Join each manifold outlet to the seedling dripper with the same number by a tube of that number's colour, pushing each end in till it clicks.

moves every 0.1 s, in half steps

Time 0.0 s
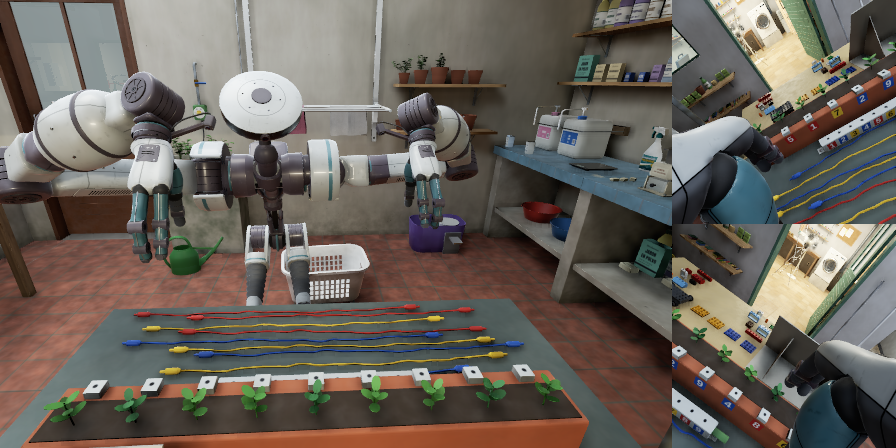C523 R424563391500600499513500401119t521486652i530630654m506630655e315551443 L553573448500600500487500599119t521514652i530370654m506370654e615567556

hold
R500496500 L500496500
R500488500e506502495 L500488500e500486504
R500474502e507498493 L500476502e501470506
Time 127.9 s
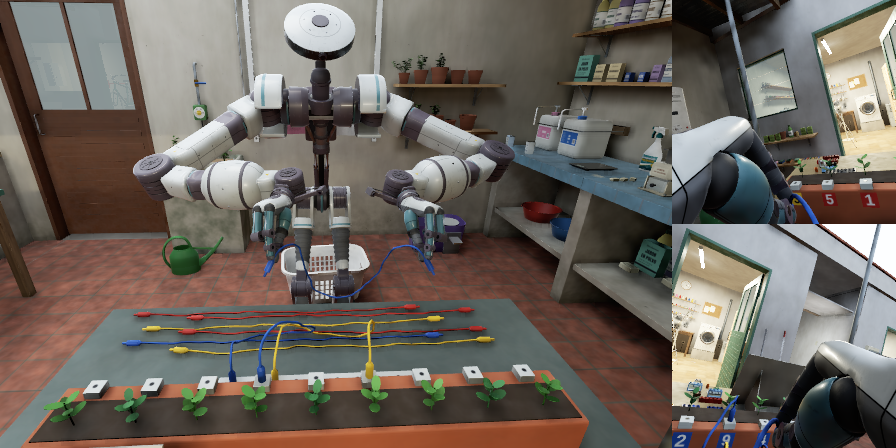C523 R468588418508574433457442431000t520549654i524570656m509555588e364570508 L554594428496575434448555565000t520451654i525430656m509446588e638565545

R554490407514498473500e551502461 L431490420508504527500
R553486401520498472500e557494459 L436486415515502529500
R549488399524500472500e559490459 L444490413521502530500
R543494398526500472500e561492458 L450496412523500530500
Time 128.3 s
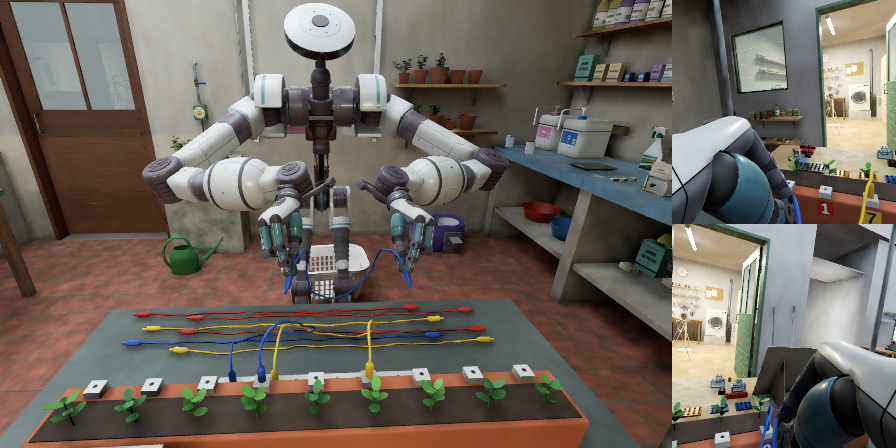C523 R479586398524579443448461424000t520549654i524570656m509555589e376569499 L540592411479579442439537571000t520451654i525430656m509446589e627568531

R537494396526502472500e563488458 L458496411523500530500
R533498397528504473500e566486458 L464498411525498528500
R529506397528504477500e576480457 L470512410526496526500
R527518399531504483500e584478456 L472530412528496520500
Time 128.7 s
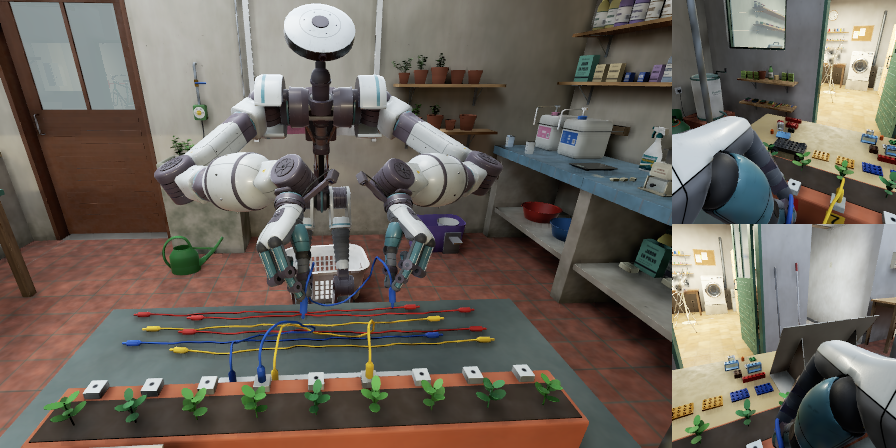C523 R487587378538583459441487420000t520549654i524570656m509555589e390566490 L531593394464582456433510574000t520451654i525430656m509446589e615568517

R524530409531504489500e589474460 L475558422529498511500
R522546428528502497500e585478464 L480582438529500505500
R514552451518500500500 L488598457520500500500
R507558471508500501500 L494604474510500499500
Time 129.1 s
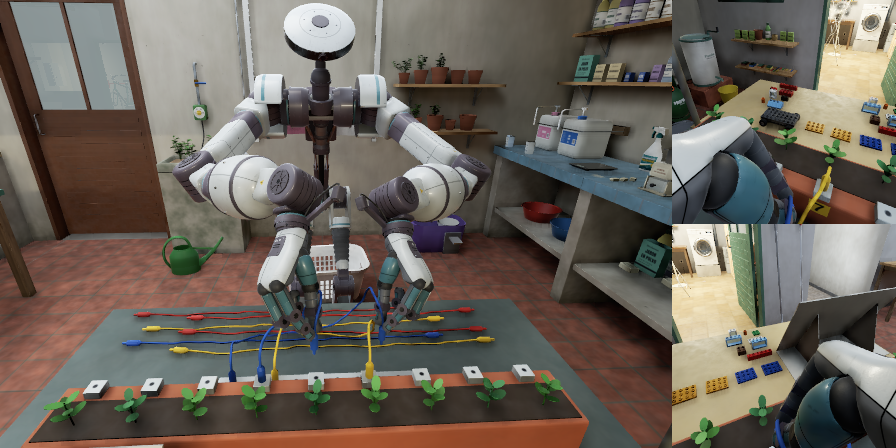C523 R492595363541588475440505420000t520549654i524570656m509555589e407562483 L526608381459586471433492574000t520451654i525430656m509446589e602569507

R503548486502500502500 L497592490e476532502
R501536494 L500568496e488520505
R500520500 L502538502
L502518504
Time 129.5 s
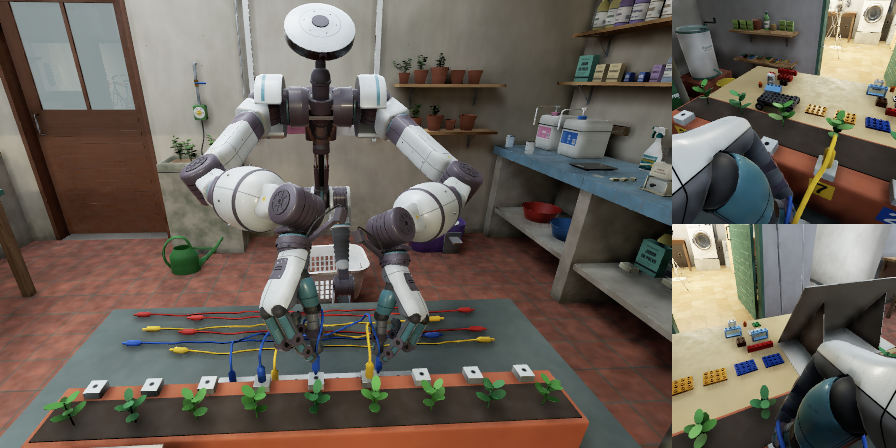C523 R492602361541588476440506420000t520549654i524570656m509555589e410565484 L525622379459587473433491574000t520451654i525430656m509446589e598574507

hold
Rm500500499 Lm500500499
L500502500
hold
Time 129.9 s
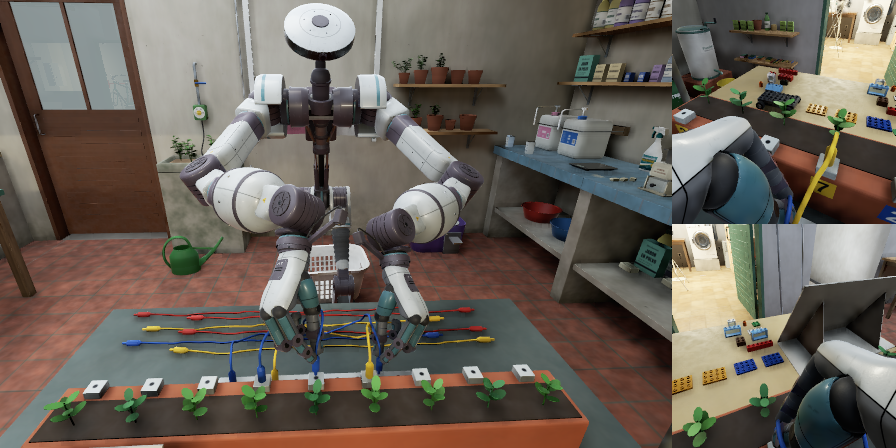C523 R492603361541588476440506420000t520549654i524570656m509555589e410565484 L525623379459587472433492574000t520451654i525430656m509446589e598574508

R502500500
hold
hold
hold
R498506500500500496500 L500506500500498500500
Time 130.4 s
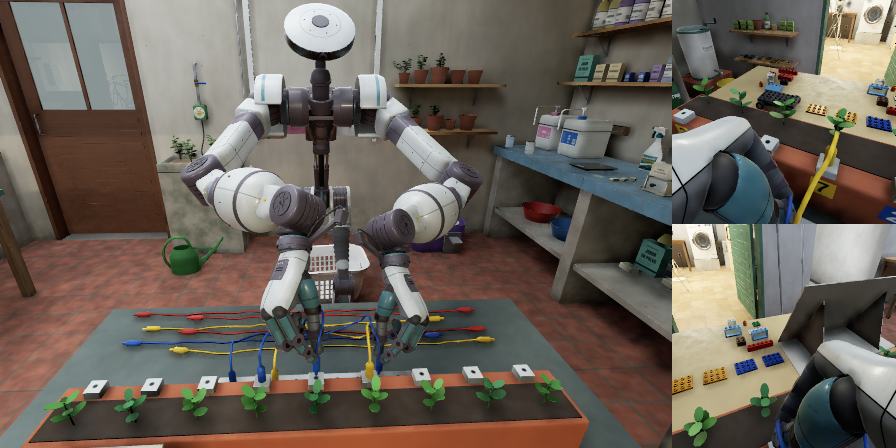C523 R492603361541588476440506420000t520549654i524570656m509555588e410565484 L525623379459587472433492574000t520451654i525430656m509446588e598574508

R496510502499500494500 L500514500
R496514502 L498518500
R498512500500500496500 L498514500
R500512500 L500512502
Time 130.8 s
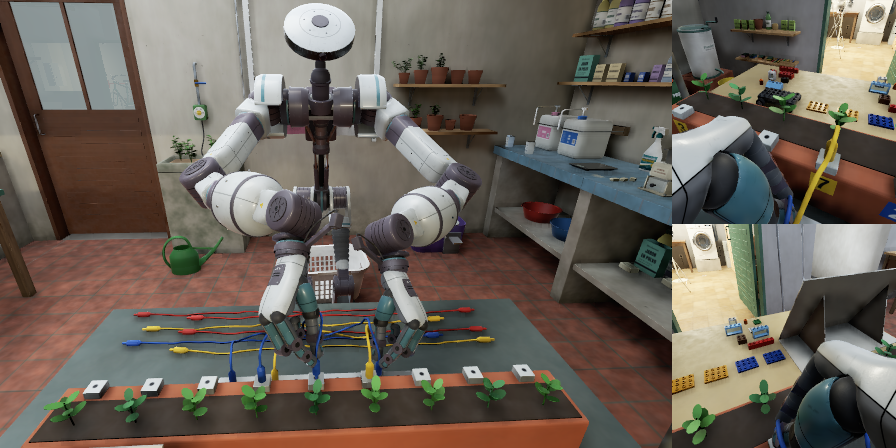C523 R492606361544587476440508420000t520549654i524570656m509555588e409567485 L525626379459587472432492573000t520451654i525430656m509446588e597576508

R500512500 L502514502
R500508500
R500508500 L500510500502500498500
hold
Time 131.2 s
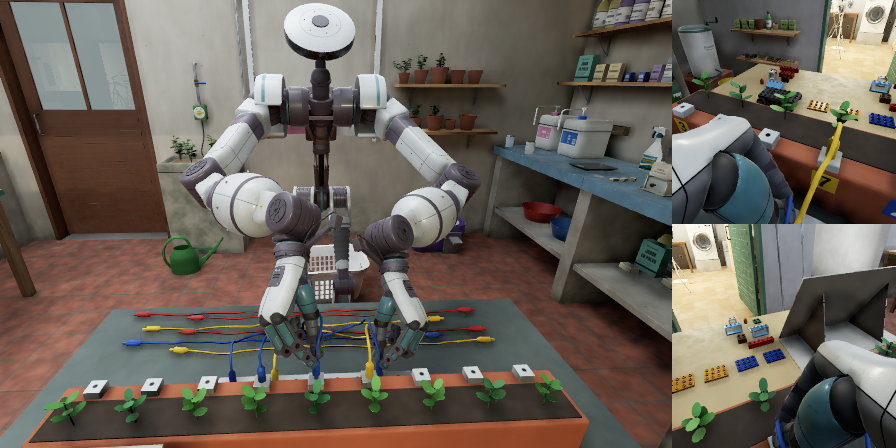C523 R492606361544586475440508420000t520549654i524569655m509555588e409567485 L525626379460587472432492573000t520451654i525430656m509446588e597576508

hold
R500512498 L500512500m500500501
R500518498m500500501 L500516500
L500524498
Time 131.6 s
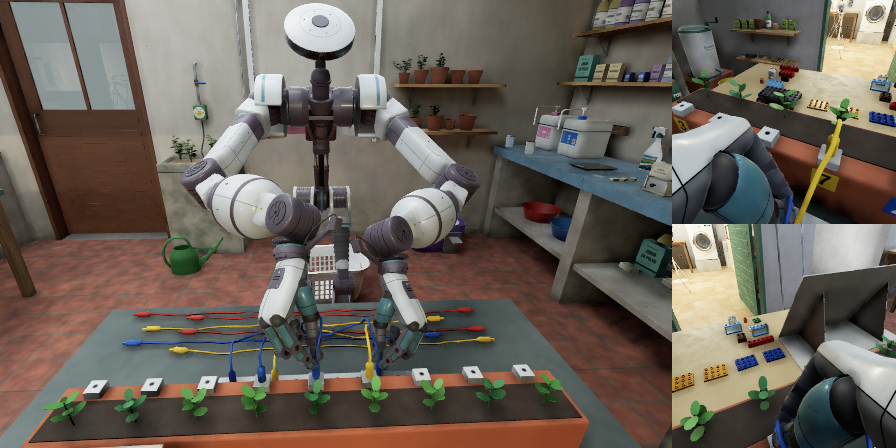C523 R492607361544586475440508420000t520549654i524569655m509555588e409568485 L525627379460587472432492573000t520451654i525430656m509446589e597577508

R500512496 L502526496
L502532498
L502538498
L502544496
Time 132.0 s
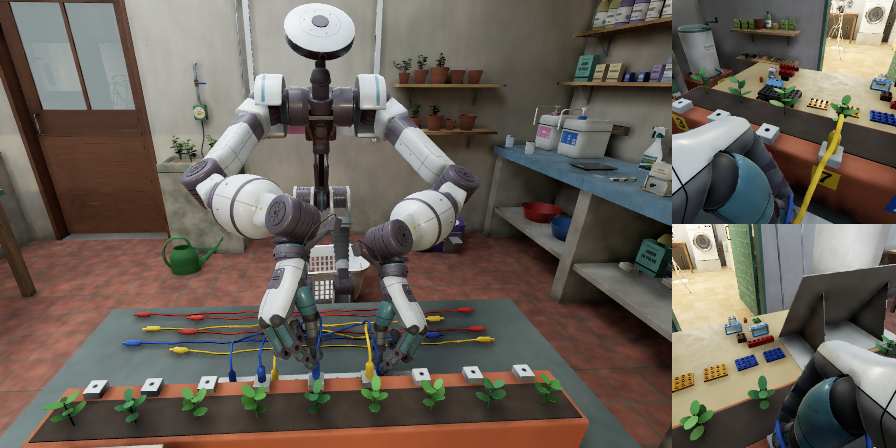C523 R492607362544586475440508420000t520549654i524569655m509555589e409568485 L525629379460587471432493573000t521451654i525431656m509446589e596578508

L502542496
L502544496
L500540496
L500526496e498500496
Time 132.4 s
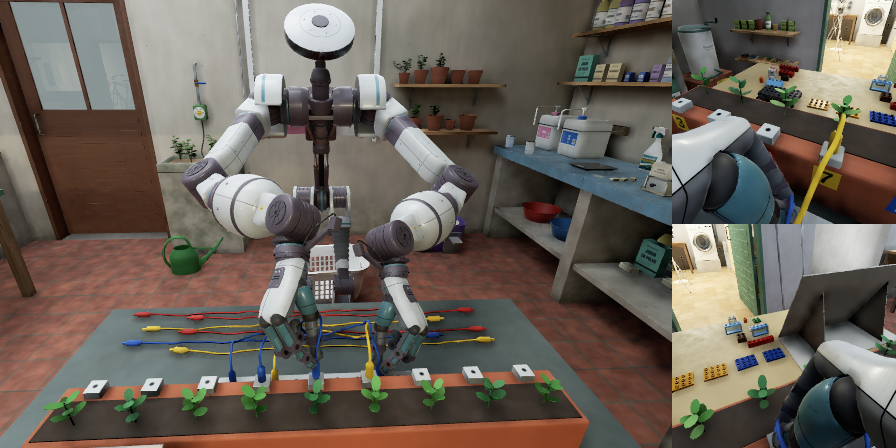C523 R492607362544586475440507420000t520549654i524569655m509555589e409568486 L526629379459587471432493573000t522452654i525431655m509446589e596578509

L498510498e502492496
L496502498
L496496498
hold
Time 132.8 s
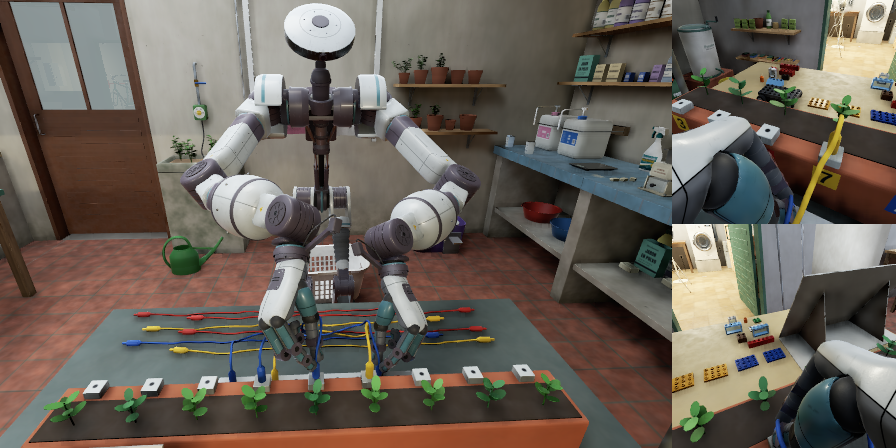C523 R492608361544586475440508420000t520549654i524569655m509555589e409568485 L526628379460587472432492573000t521451654i525431655m509446589e597577508

L498498498
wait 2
R500514500
R500518500
hold
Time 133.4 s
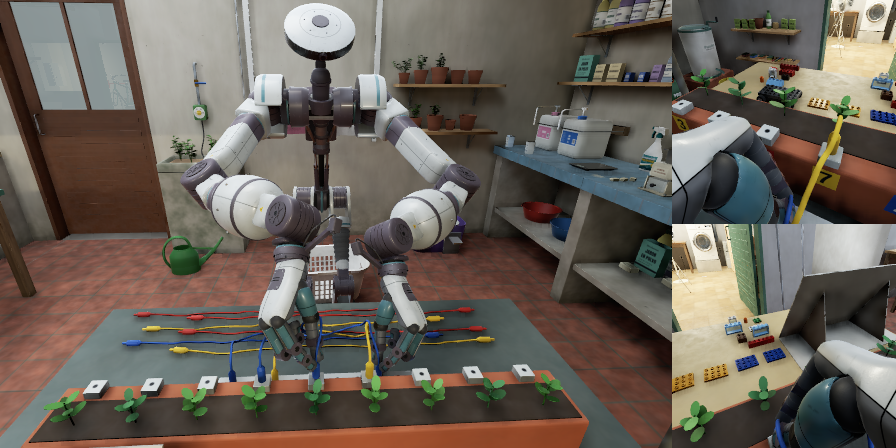C523 R492608361544586475440508420000t520549654i524569655m509555589e409568485 L525628379460587472432492573000t520451654i525431656m509446589e596577508

R500518498
hold
hold
R500508500
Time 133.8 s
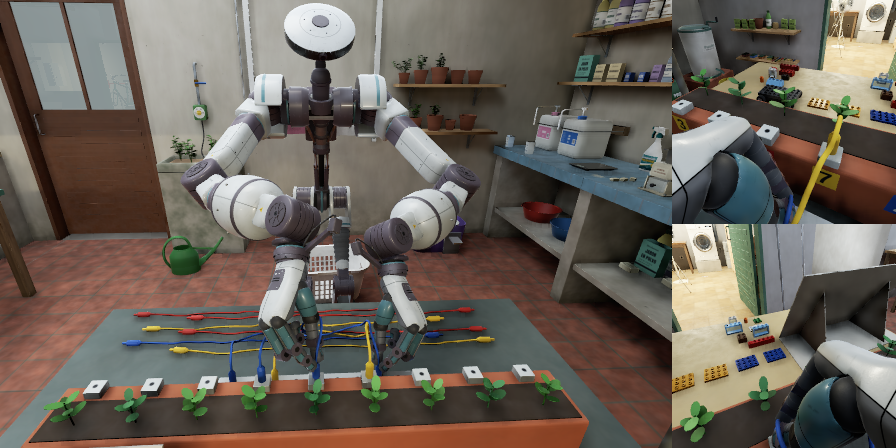C523 R492608361544586475440508420000t520549654i524569655m509555589e409568485 L525628379460587472432492573000t520451654i525431656m509446589e596577508

R500500500502500504500t502504498i501495498m500500501
R502498498503500510500t502497499i500502499m500500503
R506498495505500516500t501492499i499506499m500500504e523474484
R508496497508498517500t501492500i499507500
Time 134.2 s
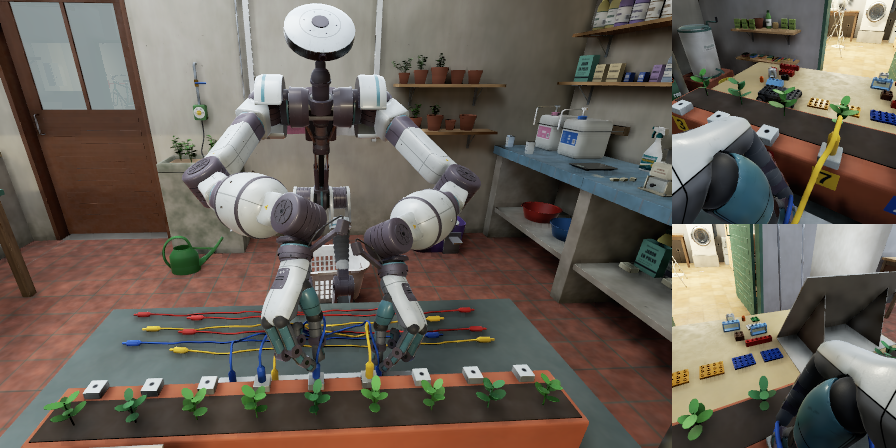C523 R492608361539589477440506420000t521546653i524571654m509555592e412566484 L525628379460587472432492573000t520451654i525431655m509446589e597577508

R508494497508498517500t501492500
R504498500505500512500t501494500
hold
hold
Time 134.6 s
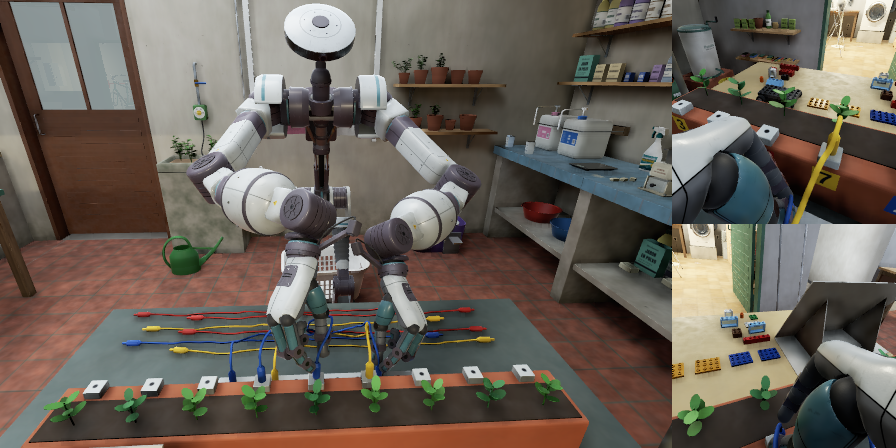C523 R493607361532593481440504420007t522538653i524576655m509555593e416562482 L525628379460587472432492573000t521451654i525431655m509446589e597577508

hold
Rt500501500
hold
R502502500t500503500i501497500
R504502500t500504500i501495500
R504504500t500504500
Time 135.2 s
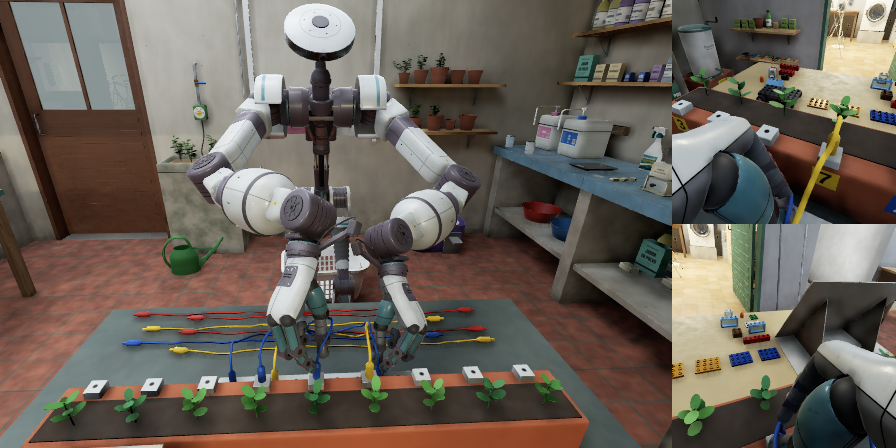C523 R493607361532593481440504420005t522539653i524575655m509555593e416562482 L525628379460587472432492573000t521451654i525431656m509446589e597577508

Rt499504500i500495500
Rt499504500i500495500
Rt500504500i500495500
Rt500504500i500500499
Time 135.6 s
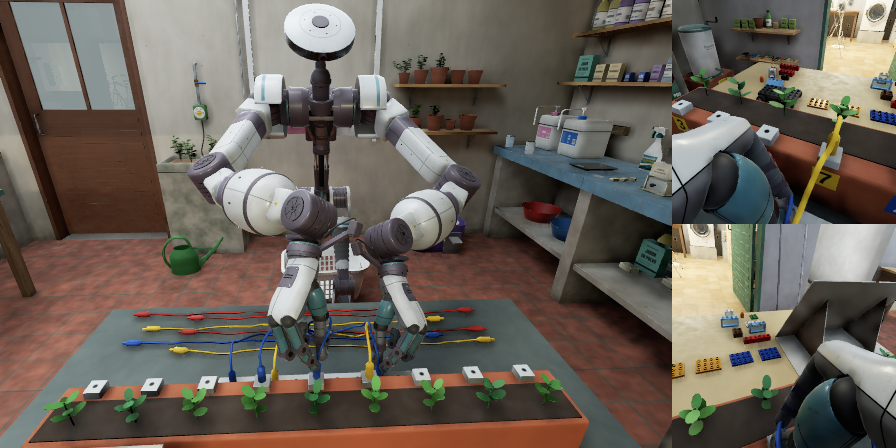C523 R493607360532593480440504420000t521544653i524569655m509555593e416563482 L525628379460587472432492573000t521451654i525431656m509446589e597577508

R498502500t500504500i500501500
R496506500t500505500
R496512500t500505500
R498514500t500501499i500498499
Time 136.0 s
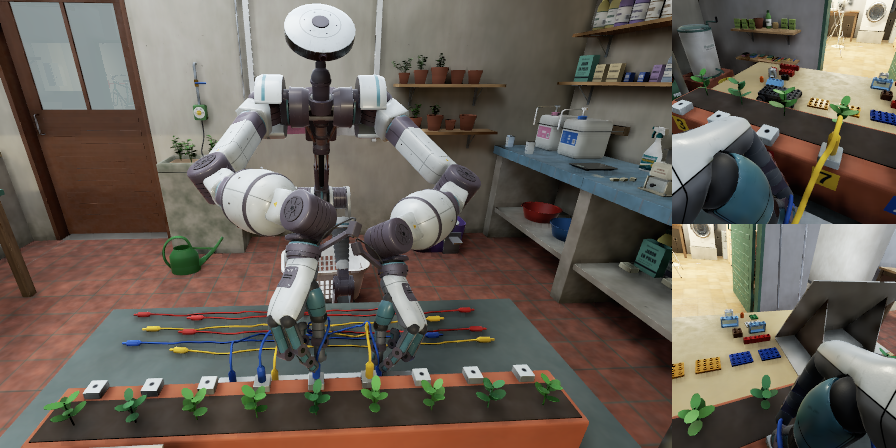C523 R493607361532593480440504420000t521548654i524571656m509555593e416563482 L525628379460587472432492573000t521451654i525431656m509446589e597577508

Rt500506498i501491498m500500498
hold
Rm500500497
Rt500508498 Lm500500499
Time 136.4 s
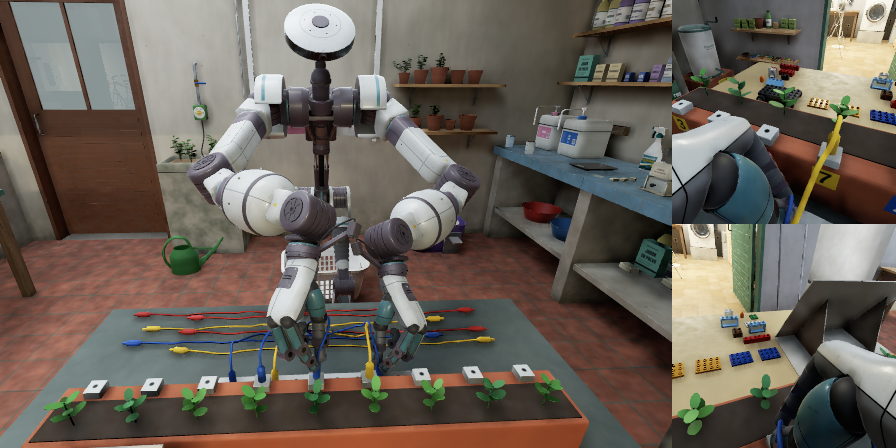C523 R493608361532593480440503420000t522546654i524568655m509555591e416563482 L525628379460587472432492573000t521451654i525431656m509446589e597577508

R498512500
R496514500
R494520499
R496528498
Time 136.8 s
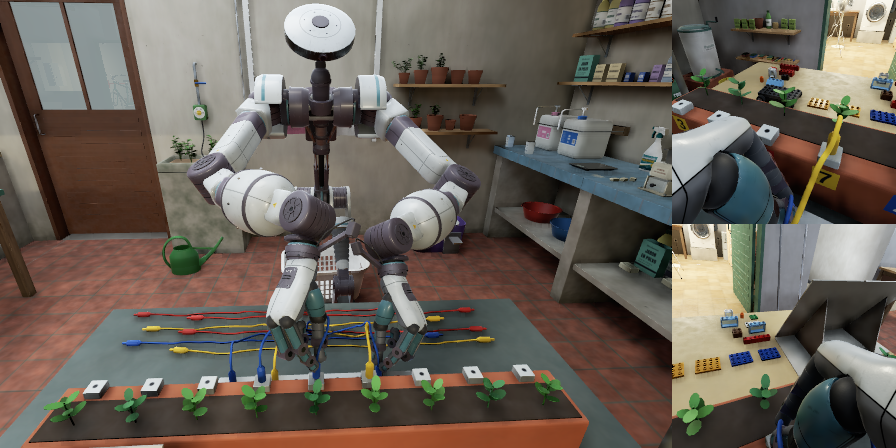C523 R493608361532593480440503420000t522546654i524568655m509555590e416563482 L525628379460587472432492573000t521451654i525431656m509446588e597577508

R496536498
R498542498
R498538498
R498538498502500502500
